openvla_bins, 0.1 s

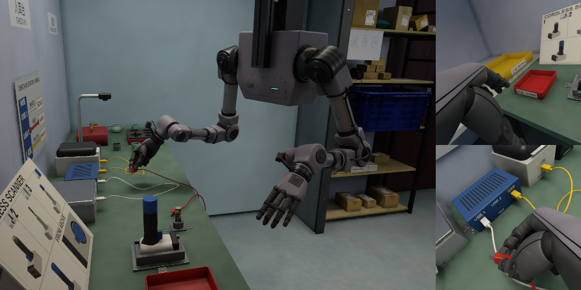R -339 93 1381, -23 83 -52, -74 20 65, 5, tips 15 36 124, 21 56 126, 5 56 125, -12 43 56, -28 41 51. L 135 191 929, -48 87 11, 32 6 94, 96, tips 15 12 123, 26 -105 124, 5 -106 125, -16 -106 122, -40 -102 103. Base. Camera 569, 3 -96 -27

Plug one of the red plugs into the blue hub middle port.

126 126 130 120 136 120 0 128 130 127 128 128 128 128 127 127 128 128 128 128 128 128 128 128 128 128 128 128 255 128 128 128 128 128 128 128 128 128 128 128 128 128 128 128 128 128 128
